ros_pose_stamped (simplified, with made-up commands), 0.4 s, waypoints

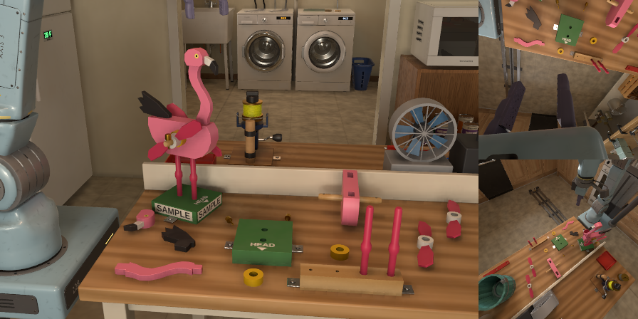R 468 38 454, 3 9 -100, 89 46 6, 47. Base. Camera 596 -802 518, -11 92 -37, 99 11 -1
pose: {position: {x: 0.4677, y: 0.0376, z: 0.4539}, orientation: {x: -0.520, y: -0.853, z: -0.044, w: 0.012}}
gripper: {position: 0.0466}
base: {forward: 0.0000, left: 0.0000, turn_left: 0.000}

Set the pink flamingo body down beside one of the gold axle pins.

pose: {position: {x: 0.4677, y: 0.0388, z: 0.4538}, orientation: {x: -0.520, y: -0.853, z: -0.044, w: 0.011}}
base: {forward: 0.0000, left: -0.0312, turn_left: 0.000}
